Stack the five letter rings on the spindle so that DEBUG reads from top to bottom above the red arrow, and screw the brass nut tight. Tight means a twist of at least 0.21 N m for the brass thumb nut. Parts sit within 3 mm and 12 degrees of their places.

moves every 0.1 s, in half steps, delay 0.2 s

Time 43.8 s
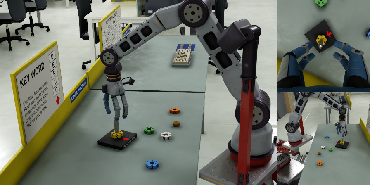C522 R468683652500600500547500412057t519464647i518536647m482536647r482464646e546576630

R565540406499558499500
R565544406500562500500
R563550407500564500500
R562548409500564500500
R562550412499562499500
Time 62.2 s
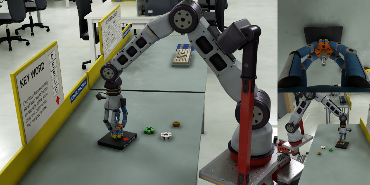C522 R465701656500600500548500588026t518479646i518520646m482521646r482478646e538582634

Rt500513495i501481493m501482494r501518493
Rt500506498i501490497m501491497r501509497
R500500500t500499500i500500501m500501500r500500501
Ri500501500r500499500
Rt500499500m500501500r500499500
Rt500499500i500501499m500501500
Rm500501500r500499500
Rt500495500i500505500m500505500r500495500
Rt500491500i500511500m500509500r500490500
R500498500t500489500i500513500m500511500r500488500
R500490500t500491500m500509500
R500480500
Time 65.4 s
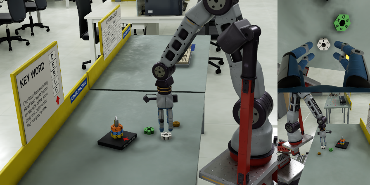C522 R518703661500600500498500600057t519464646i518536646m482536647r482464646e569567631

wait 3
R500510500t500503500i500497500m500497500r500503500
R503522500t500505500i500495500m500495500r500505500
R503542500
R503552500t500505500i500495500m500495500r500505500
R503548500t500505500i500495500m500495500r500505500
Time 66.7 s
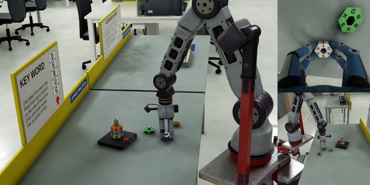C522 R519715661500600500498500600037t519474646i518527646m482526647r482473646e560571637

Rt500505500i500495500m500495500r500505500
Rt500499500i500500499m500495500r500505500
Rt500502499i500496499m500496499r500503499
Rt500508497i500488496m500489496r500510496
Rt500511496i500484495m500485494r500514495
Rt500510497i500486496m500486495
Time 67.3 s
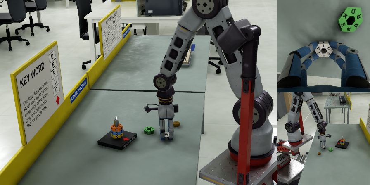C522 R519715661500600500498500600031t519477647i518523646m482522647r482478647e560571637

hold
R499494501
R497486500
R493468499500502500500
R484448498500506500500
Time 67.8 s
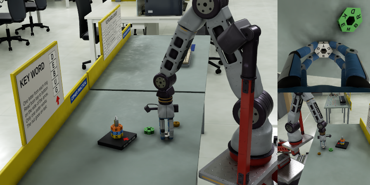C522 R518714661500600500498500600028t519478646i518522646m482520646r482479646e560571637

R467430498500512500500
R446422494499518499500
R427422491499524499500
R414426489500528500500t500510497i500486495m500486495r500514495
R408430489500530500500t500512496i500484494m500484494r500516494
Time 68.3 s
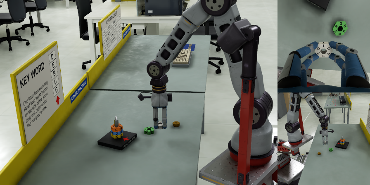C522 R510699660500600500507500600028t519478646i518522646m482520646r482479646e567567631

R405432489500532500500t500510497i500486496m500486496r500514496
R404438490500532500500i500487496m500487496r500513496
R400450489500530500500t499509497
R404466488500524500500
R412480488500518500500
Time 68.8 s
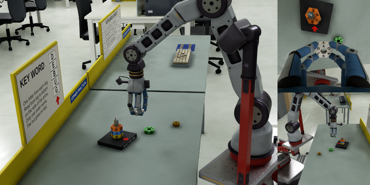C522 R487682657500600500534500594027t519479646i518522646m482520646r482479646e563569629

R432490491500512500500t500510497i500486495m500486495r500514495
R453498495499508501500t500509497i500487496m500487496r500513496
R475500497500504503500
hold
hold
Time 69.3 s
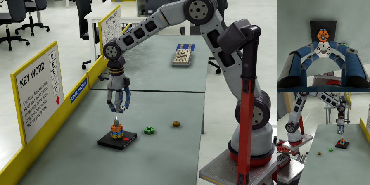C522 R470678654501600500545500589027t519478646i518522646m482520646r482479646e551574630

hold
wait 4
R497504503
R491512506500502500500
R486526508
R483536508500504500500
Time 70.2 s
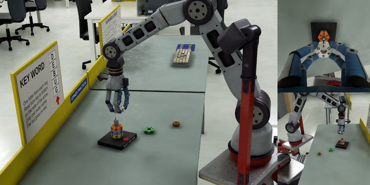C522 R469678654500600500545500589027t519478646i518522646m482520646r482479646e550574630

R487540507
R493536504
R499534501
R500532500
R501534499
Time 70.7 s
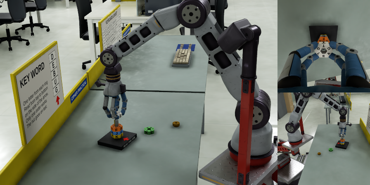C522 R466686656500600500547500588027t519478646i518522646m482520646r482479646e544578632

R501538499
R500534500
R500524500t500510497i500486495m500486495r500514495
Rt500509497i500487496m500487495r500513496
hold
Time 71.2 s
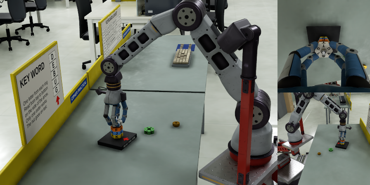C522 R466695656500600500547500588027t519478646i518522646m482520646r482479646e541580633

Rt499510497i500486496m500486495r500514495
R500502500t499509497i500487496m500487496r500513496
hold
Rt500505499i500493498m500493498r500507498
R500500500t501500500i500499500m500499500r500501500
Rt500499500i500501500m500501500r500499500
hold
Rt500499500i500501500m500501500r500499500
Rt500499500i500501500r500499500
Rt500495500i500505500m500505500r500495500
Rt500490500i500510500m500511500r500490500
R500498500t500489500i500511500m500513500r500488500
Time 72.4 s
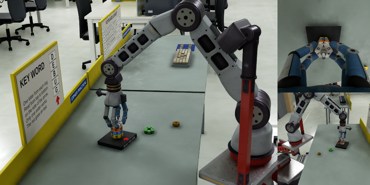C522 R466696656500600500547500588032t519476646i518524646m482523647r482477646e540581633

R500490500t500492500i500509500
R500480500
R500460500
R504442501
R522428512500496500500r500499500
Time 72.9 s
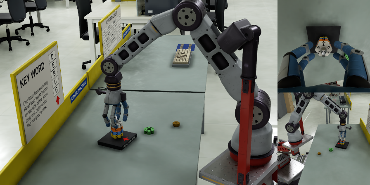C522 R466694656500600500547500588056t519464646i518536646m482536647r482465646e541580633

R545432526500490500500
R572458539500480500500
R586490548499474499500
R589526548499468499500
R583550545500466500500
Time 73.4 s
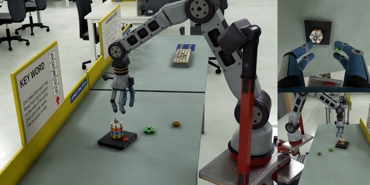C522 R476680662499600500539500592057t519464646i518536646m482536647r482464646e553573632

R573570538501464499500
R563576533501466499500
R551572526501474499500
R541558522500482500500
R527542513500488500500
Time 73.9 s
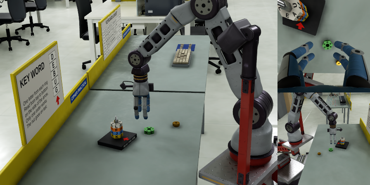C522 R495695672500600500511500599057t519464646i518536646m482536647r482464646e559572636

R517526509
R507512504
R503504503500500500500
hold
hold
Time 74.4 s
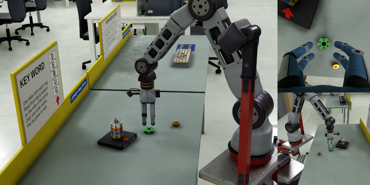C522 R500703675500600500504500600057t519464646i518536646m482536647r482464646e557573640

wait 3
R500510500t500503500i500497500m500497500r500503500
R500524500t500505500i500495500m500495500r500505500
R500546500
R500558500t500505500i500495500m500495500r500505500
R500552500t500505500i500495500m500495500r500505500
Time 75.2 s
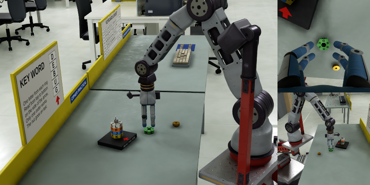C522 R500705675500600500503500600052t519466647i518534647m482534647r482466646e556574641

R501536499t500505500i500495500m500495500
R501518499t500505500i500495500m500495500r500505500
Rt500505500i500495500m500495500r500504500
Rt500505500i500495500m500495500r500504500
Rt500505500i500495500m500495500r500504500
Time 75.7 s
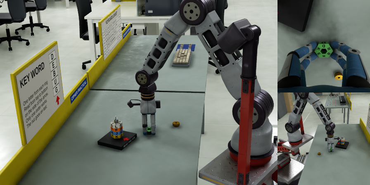C522 R500715675500600500503500600038t519474646i518527647m482527647r482472646e550578645

Rt500505500i500495500m500495500r500504500
Rt500499500i500501500m500499500r500504500
Ri500501500r500504501
Rt500505498i500494498m500494498r500504499
Rt500511497i500486496m500487496r500511496
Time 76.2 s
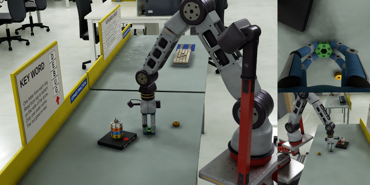C522 R500715675500600500503500600031t519477647i518524647m482523647r482478647e550578645

Rt500512497i500483495m500484495r500514495
hold
R500494500
R500484500
R497466500500490500500
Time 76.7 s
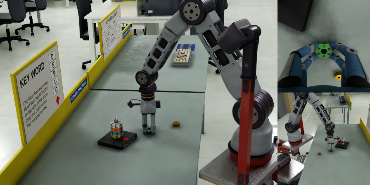C522 R500715675500600500503500600027t519479647i518522646m482521646r482479646e550578645

R496448499500474500500
R490434496500452500500
R482430493500430500500
R473434490500414500500t499511496m500485495r500514495
R470440487499408499500t499513495i500482494m500483494r500516494
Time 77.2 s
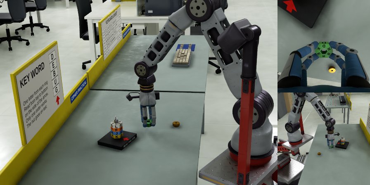C522 R499704674500600500481500598027t519479647i518522646m482521646r482479646e555574641

R466446485499406499500t499514495i500480493m500481493r500518494
R463454485500406500500t500515494m500480492r500518493
R462458484499406501500
R462460484497408500500
R461462483499408499500
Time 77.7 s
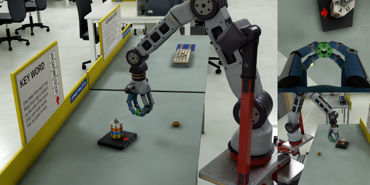C522 R491690671500600501416500554026t519480646i518522646m482521646r482480646e558572636

R456464481500406500500
R454470481499406501500
R449476480499406501500
R447482477500408500500
R442486472500408500500
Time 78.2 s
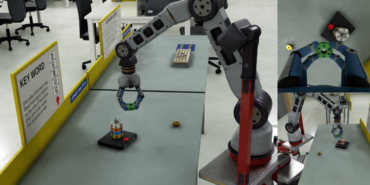C522 R480681666500600500403500477026t519480646i518522646m482521646r482480646e556572633

R441492474500414500500
R444496474499426501500
R452500480499444501500
R465500484500462500500
R480500491500478500500t499512496i500482494m500483494r500515495
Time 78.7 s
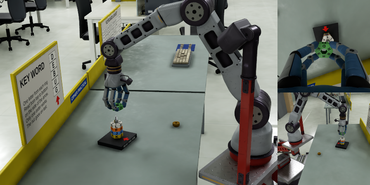C522 R466678660500600500442500418026t519480646i518522646m482521646r482480646e548576632

R490500496t499510496i500485495m500486495r500511496
hold
hold
hold
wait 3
R506506497
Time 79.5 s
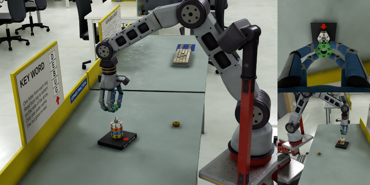C522 R462678658500600500454500411027t519479646i518522646m482521646r482479646e545578632

R510512496
R514526492
R516536490
R513540493
R506538497
R501536501
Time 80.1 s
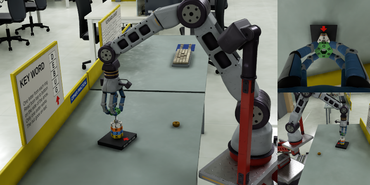C522 R464682657500600500454500411027t519479646i518522646m482521646r482479646e545577631

R500532500
R500526500
R500520500
R500512500
hold
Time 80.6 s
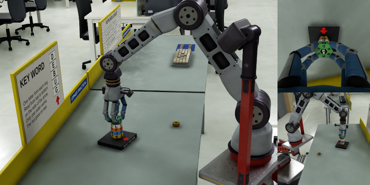C522 R465691656500600500454500411027t519479646i518522646m482521646r482479646e542579632

Rt499512496m500485495r500513496
Rt499513496i500483494m500483495r500515496
Rt500515495i500480493m500481494r500517495
Rt500507498i500490497m500490497r500509498
R500500500t500499500i500500501m500500499r500500499
Ri500501500m500501500r500499500
Rt500499500
Ri500501500m500501500r500499500
Rt500499500i500501500
Rt500495500i500505500m500505500r500495500
Rt499490500i500510500m500510500r500490500
Rt499488500i500511500m500512500r500488500
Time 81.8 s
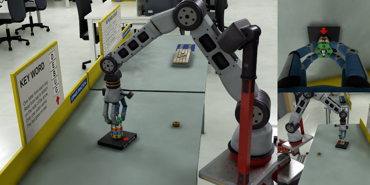C522 R465693656500600500454500411031t519477647i518524647m482523646r482477646e542580633

Ri500509500m500510500
R500496500t500502500i500497500m500498500r500502500
R500488500t500509499i500488498m500489499r500511499
R500474500t500501500i500498500m500498500r500501500
R504454501t500501500i500499500m500499500r500501500
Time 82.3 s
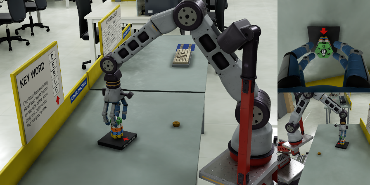C522 R466692656500600500454500411050t518467647i518533647m482533647r482467646e542580633

R515442507t500501500i500498500m500498500r500502500
R544448522500498500500t500509499i500488498m500488498r500512498
R573468535499496499500t500501500i500499500m500499500r500501500
R593496544499496499500t500500501r500498501
R597518545500496500500t500497501
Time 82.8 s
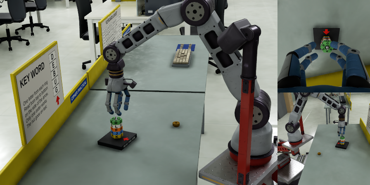C522 R471681659500600500455500411033t518474646i518523646m482523646r482477645e548575631

R596532546500494500500
R597536545501494499500
R596540546501494499500
R597540545501494499500
R594542545500492500500
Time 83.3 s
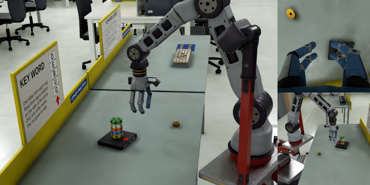C522 R495687670500600500459500409040t518472647i518527646m482528646r482472647e562570634

R594540545500494500500
R594540545500494500500
R589538542501494499500
R577534536
R562526529501498499500
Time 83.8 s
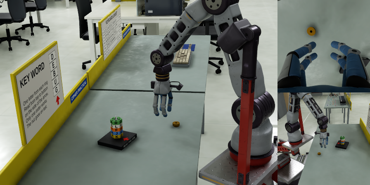C522 R519697682499600499464499407040t518472647i518528646m482528646r482472647e570568638

R544518519
R524510510
R510506504
hold
hold
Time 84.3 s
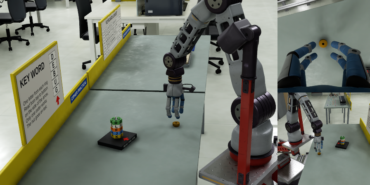C522 R531702688500600500465500406040t518472647i518528646m482528646r482472647e573568642

hold
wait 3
R500506500t500503500i500498500m500498500r500503500
R500514500t500507500i500495500m500495500r500506500
R500528500t500510500i500491500m500491500r500510500
R500540500500498500500t500511500i500489500m500489500r500511500
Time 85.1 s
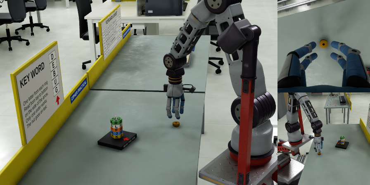C522 R531703688500600500465500406038t518474647i518527646m482527646r482473647e573568643

R499548501t500508500i500488500m500489500r500512500
R499546501t500506500i500495500m500494500r500506500
R500536500t500504500i500495500m500496500r500505500
R500522500t500502499i500498499m500498499r500503499
R500510500t500505498i500492497m500493498r500508497
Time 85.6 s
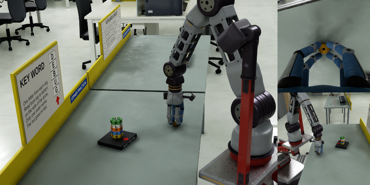C522 R531713688500600500466500406012t518487647i518514647m482514646r482487647e567572649

Rt500507497i500489496m500490496r500511495
hold
Rm500493497
hold
hold
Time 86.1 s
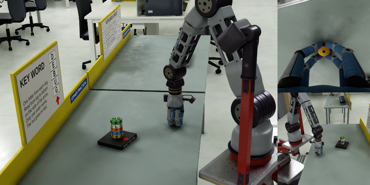C522 R531715688500600500466500406007t518489646i518512646m482511645r482490646e565573651

hold
R500492500
R499480499
R489458494500494500500
R475442488500486500500
R451436475500472500500
R430438465500462500500
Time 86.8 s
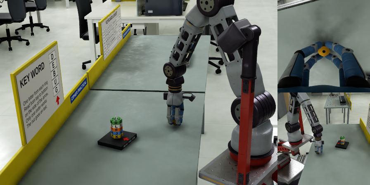C522 R530712687500600500467500406006t518489646i518512646m482511645r482490646e567572648

R413446457499452499500t500506497i500489495m500491496r500510496
R407450454497444500500t500508497i500488495m500489496r500512495
R404456451499440501500t500508496i500487494m500489495
R407456451499438501500
R406456452499436501500
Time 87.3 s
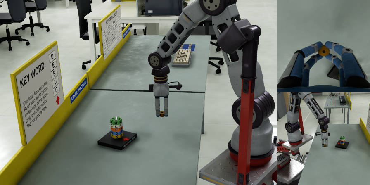C522 R513697679501600500501500400006t519490646i518511646m482511645r482490646e567569638

R406456452499436501500r500513495
R404456451499438501500
R404460451500440500500
R403464452500444500500
R406474452499448501500
